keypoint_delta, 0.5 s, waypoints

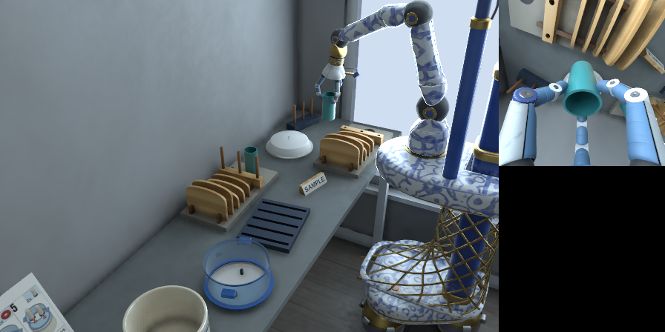R 288 876 1889, -12 99 3, -68 -6 -73, 49, tips 0 -32 146, 29 17 146, -28 17 146. Base. Camera 1133, -3 54 84, 100 5 0

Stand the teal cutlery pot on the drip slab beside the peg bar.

R661560594495500488514503511t500510497i484493495m516492494 B500500500
